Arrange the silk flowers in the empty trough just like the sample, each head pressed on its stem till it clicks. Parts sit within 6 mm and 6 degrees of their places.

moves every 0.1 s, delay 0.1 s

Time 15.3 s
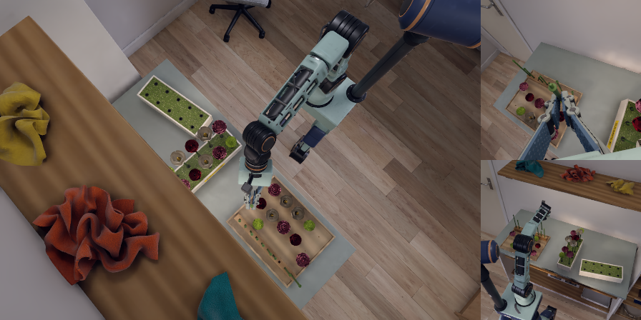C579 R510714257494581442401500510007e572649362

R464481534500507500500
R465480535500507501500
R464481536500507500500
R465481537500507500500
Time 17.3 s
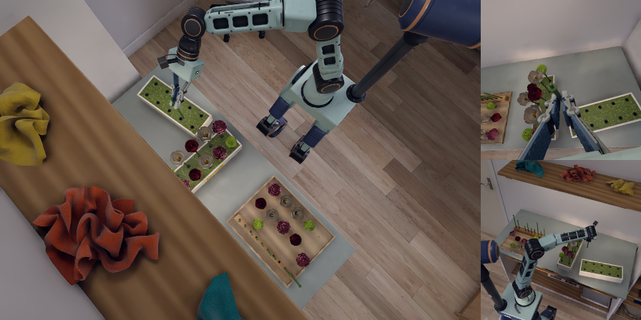C579 R448711343464580452421501562007e561651376

R481544524500506500500
R482545520500505500500
R483547518500505500500e479510499
R486545513500505500500
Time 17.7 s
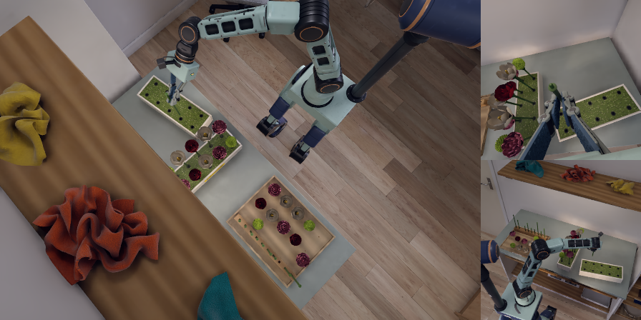C579 R438732354459580456427501568007e553654377

R490541508500504501500
R495532505500503501500
R498522503
R499510501501501500500
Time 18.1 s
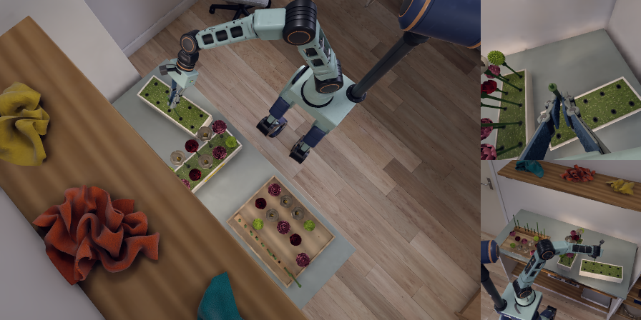C579 R435749358456580458431500572007e545658377

hold
hold
R500500500
R500501500
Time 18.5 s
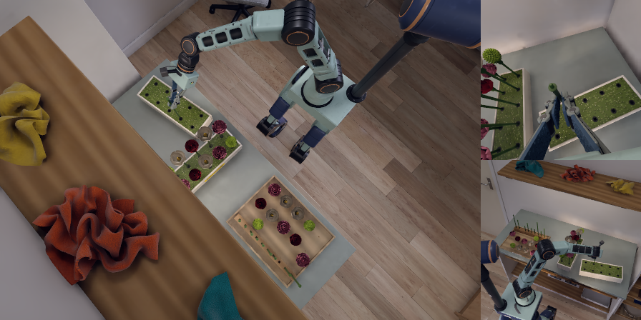C579 R434750358456580459431500572007e545659377

R500506500
R500511500
R500513500
R500512500
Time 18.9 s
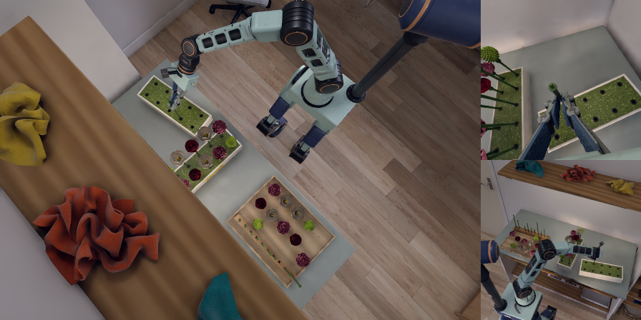C579 R434753358456580459431500572007e544659377

R500511500
R500511500
R500507500
hold
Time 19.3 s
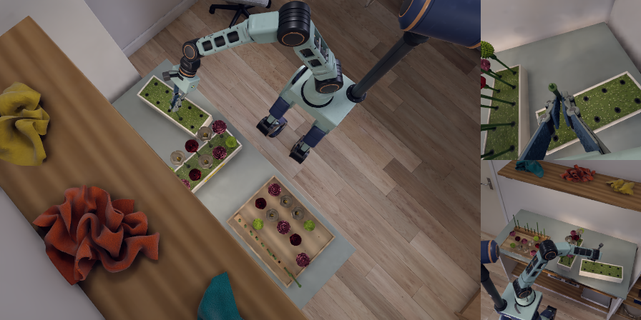C579 R434758358456580459431500572007e542660378

hold
R500508500
R500517500
R500520500
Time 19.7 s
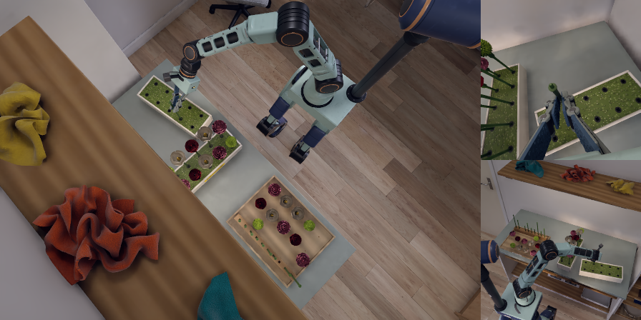C579 R434760358456580459431500572007e541661378

R500518501
R501513500
R500508500500500500515
R500503500
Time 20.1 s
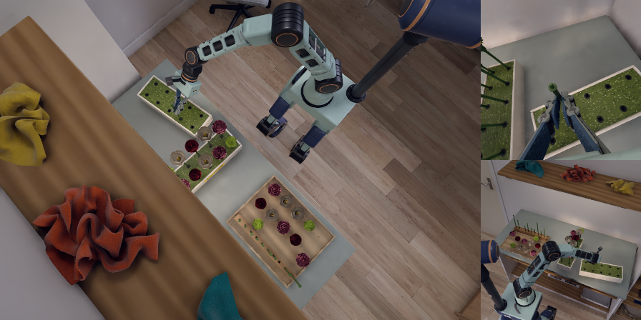C579 R434768358456580459431500572007e538663379

hold
hold
hold
hold
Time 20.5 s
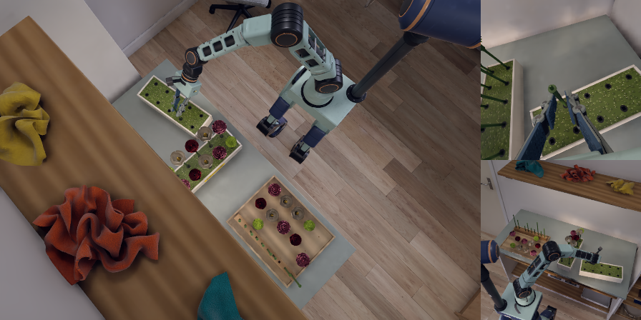C579 R434768358456580459431500572022e537663379

R505494505
R511487510
R518478513500499500500
R521472509500497499500
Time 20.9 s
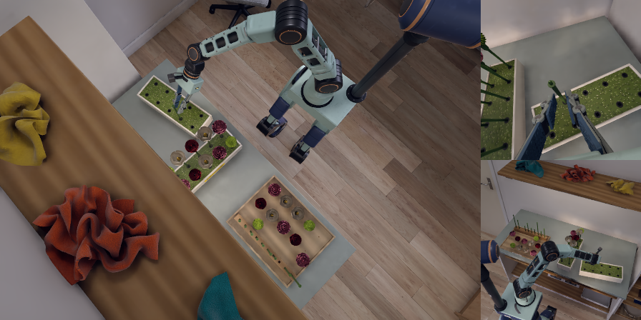C579 R438764361456580459431500572022e540661380

R523465498501495499500
R524459487501493499500
R523458477501493499500
R522459472501493498500
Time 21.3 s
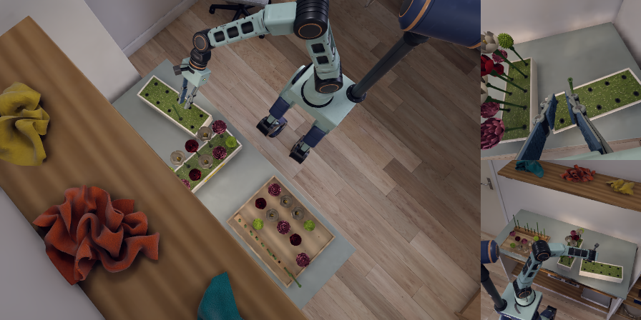C579 R447750360459580457426499568022e552654380

R521463467501493498500
R521466463501492499500
R521472460501492499500
R521477456501491499500
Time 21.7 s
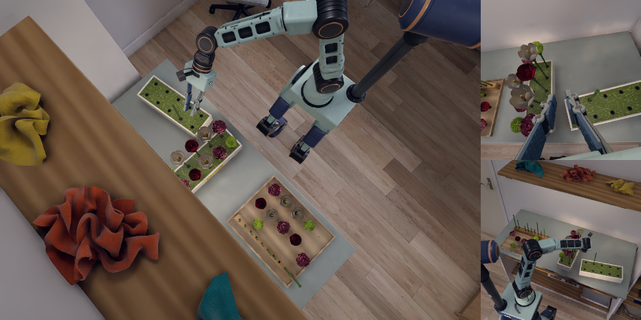C579 R457732344466582454419499558022e564650377

R521483453501491499500
R521489452501491499500
R522497452501491499500
R522503452501491499500
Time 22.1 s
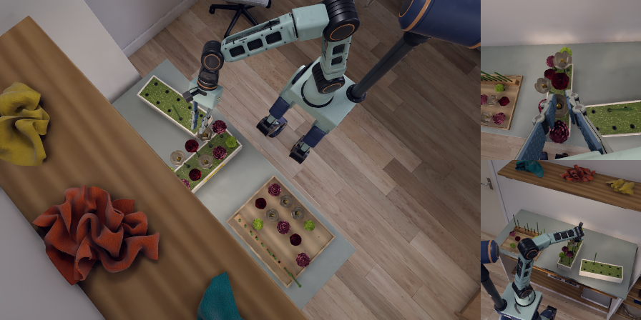C579 R466726323474584452412499547022e568649374

R523509452501491499500
R523513454501491499500
R523517455500492499500
R524519455500492500500
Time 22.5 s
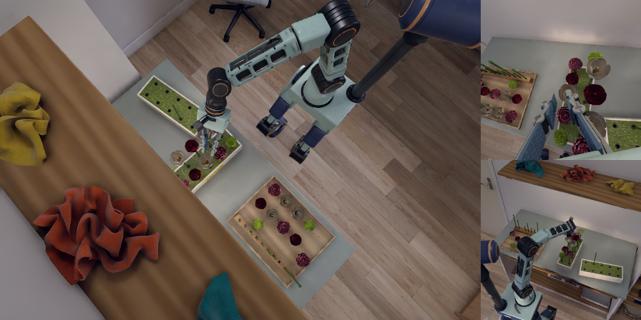C579 R476730302482585450406500535022e568649370

R524521456501492500500
R523521457501493500500
R524522456501493500500
R524523458501494499500
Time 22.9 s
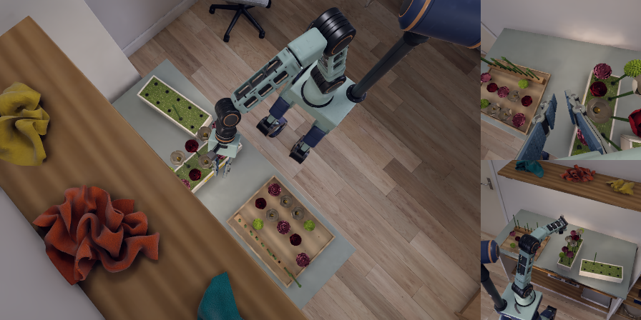C579 R486740283487586450403500524022e565651364

R523523458500494499500
R522523458500494500500
R523525457501495500500
R521526458501496500500
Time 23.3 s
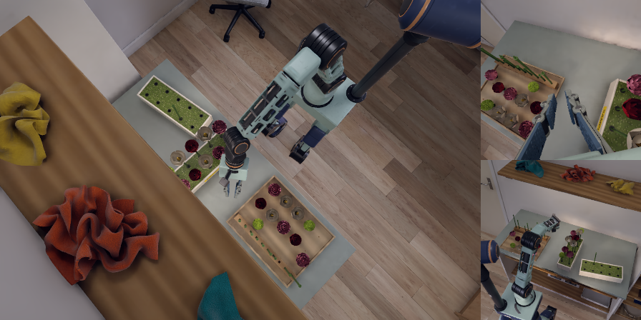C579 R495749266492586450401500516022e560654356

R516527461
R510526467
R506522476499500500500
R502515486
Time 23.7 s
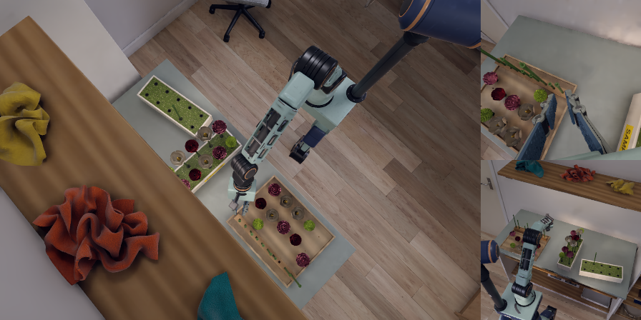C579 R503762248494587451401500512022e555660345

R501508494
hold
hold
hold
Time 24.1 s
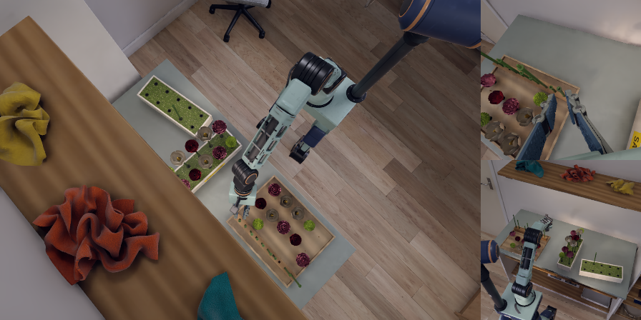C579 R503765245494587451401500512022e553663342

R499507496
R499514493
R499518490
R499518490
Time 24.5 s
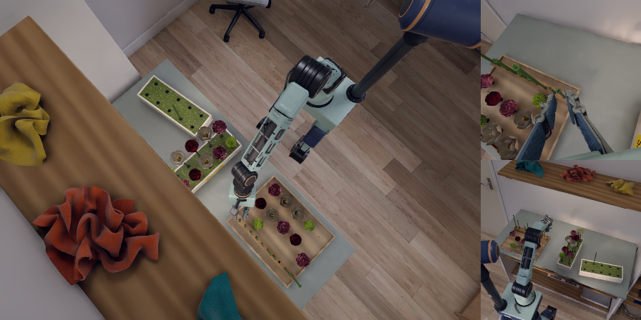C579 R502769243494587451401500512022e552664340

R499515491
R499511494
R500505497
R500501499
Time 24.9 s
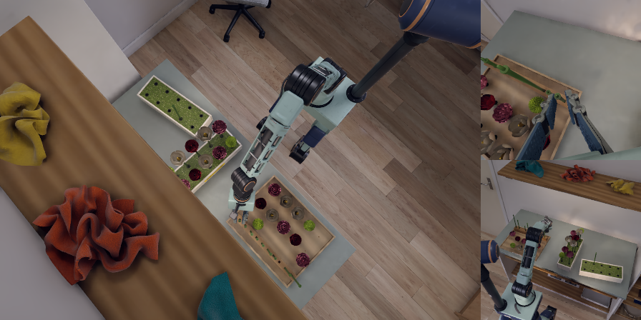C579 R502775240494587451401500512022e549668336

hold
R500500500500500500478
hold
hold
